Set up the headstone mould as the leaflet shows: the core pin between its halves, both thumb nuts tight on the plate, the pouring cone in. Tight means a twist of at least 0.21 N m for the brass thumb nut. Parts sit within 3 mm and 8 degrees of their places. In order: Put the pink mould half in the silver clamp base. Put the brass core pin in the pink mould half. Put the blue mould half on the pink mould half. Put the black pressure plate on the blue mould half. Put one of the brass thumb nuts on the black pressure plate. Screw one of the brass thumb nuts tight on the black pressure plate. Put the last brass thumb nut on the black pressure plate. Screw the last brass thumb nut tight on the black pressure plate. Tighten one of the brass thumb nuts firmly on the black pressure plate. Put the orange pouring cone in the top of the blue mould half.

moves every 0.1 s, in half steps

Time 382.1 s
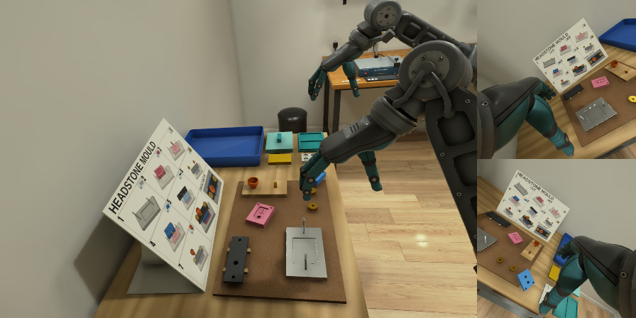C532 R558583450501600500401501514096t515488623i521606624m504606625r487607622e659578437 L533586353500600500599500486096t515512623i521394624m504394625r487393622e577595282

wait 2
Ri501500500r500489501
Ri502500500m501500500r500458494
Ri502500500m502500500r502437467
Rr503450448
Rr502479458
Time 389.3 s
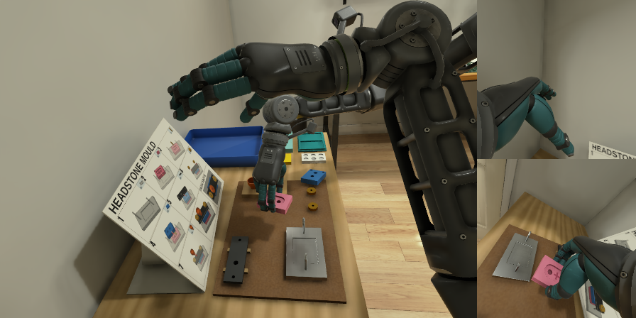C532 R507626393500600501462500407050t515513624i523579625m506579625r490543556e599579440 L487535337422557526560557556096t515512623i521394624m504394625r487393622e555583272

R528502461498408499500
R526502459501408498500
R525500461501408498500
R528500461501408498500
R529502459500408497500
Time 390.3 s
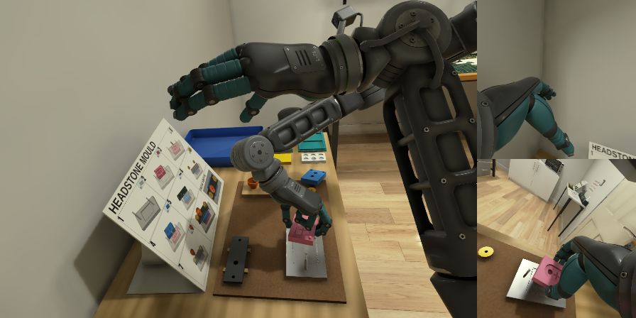C532 R522632373500600500595500470050t515513624i523579625m506579625r490543556e569568424 L487535337422557526560557556096t515512623i521394624m504394625r487393622e555584272

R508546491500466500500e485502471
R503538500500486500500
R499530502500496500500
R500516500
hold
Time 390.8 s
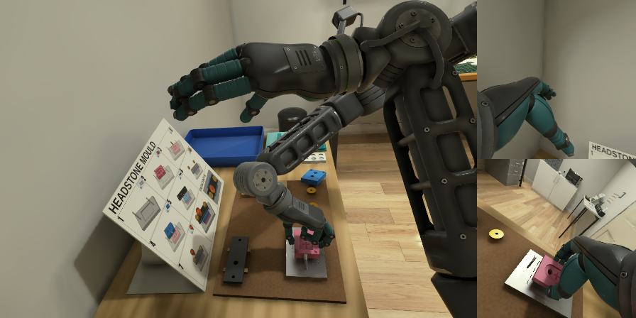C532 R523641371500600500599500486050t515513624i523579625m506579625r490543556e567570419 L487535337422557526560557556096t515512623i521394624m504394625r487393622e555584272

R500500500
hold
hold
hold
R497506500
R494514500
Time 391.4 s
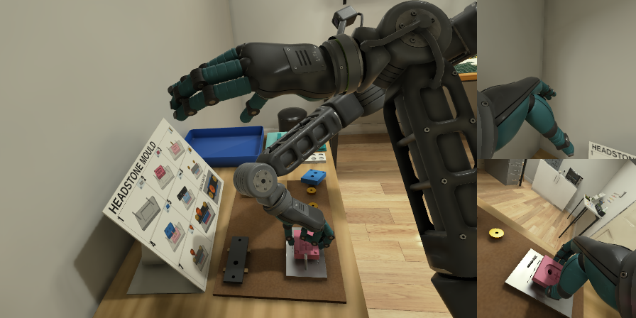C532 R522641371500600500599500485050t515513624i523579625m506579625r490543556e567570419 L487535337422557526560557556096t515512623i521394624m504394625r487393622e555584272

R497516500
R499514502
R499510502
R499506502
R498502499
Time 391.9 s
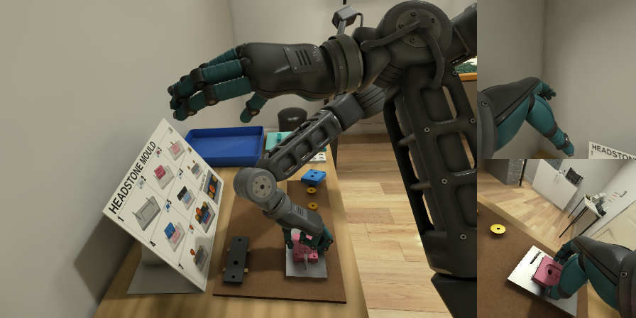C532 R522645372500600500599500485050t515513624i523579625m506579625r490543556e567570417 L487535337422557526560557556096t515512623i521394624m504394625r487393622e555584272

R498502499
R498502496
R500500497
R503500500
R504502501
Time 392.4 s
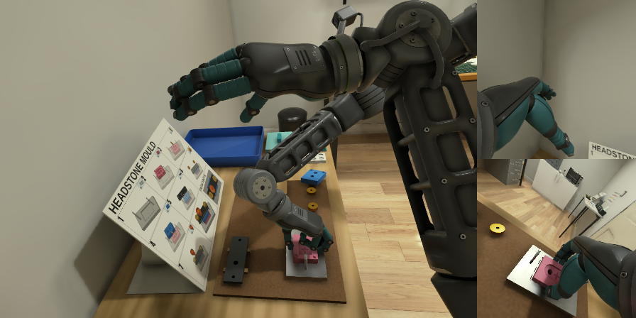C532 R522645371500600500599500485050t515513624i523579625m507579625r490543556e567571417 L487535337422557526560557556096t515512623i521394624m504394625r487393622e555584272

R502502501
R499502502
hold
R498502499
hold
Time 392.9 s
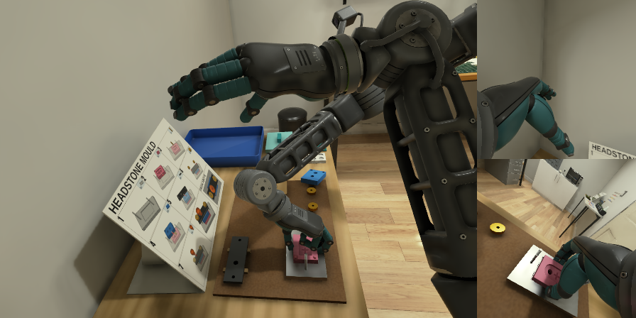C532 R522646371500600500599500485050t515513624i523578625m506579625r490543556e567571417 L487535337422557526560557556096t515512623i521394624m504394625r487393622e555584272

hold
R500502500t502518498i500492499m499492499
Rt500506500i500497500m500497500
Rt500499500i500501500m500501500
Rt500497500i500503500m500503500
Rt500495500i500505500m500505500
Rt500493500i500508500m500508500r500499504
Rt500496500i500508500m500509500r500498506
Ri500507500m500508500r500498507
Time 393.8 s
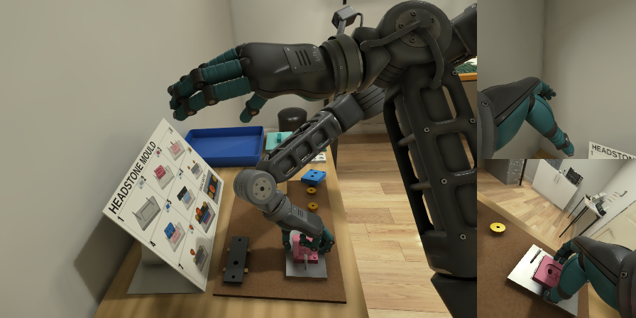C532 R522646371500600500599500485066t515506625i524588625m506587625r490541560e567571417 L487535337422557526560557556096t515512623i521394624m504394625r487393622e555584272

R500498500i500501500r500499505
R500482500i500498500r500500504
R500464500m500500501
R500452500m500497500
R500452500e495480522
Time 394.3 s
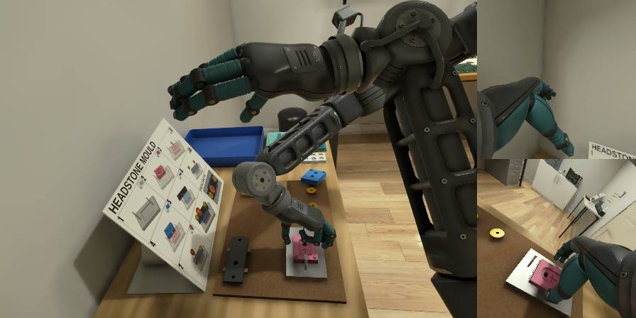C532 R522639371500600500599500485068t515506624i524588625m506590625r490540566e567569419 L487535337422557526560557556096t515512623i521394624m504394625r487393622e555584272

R500468500e493482515
Rm500499500
hold
hold
hold
Rt500498500i499503500m500494499
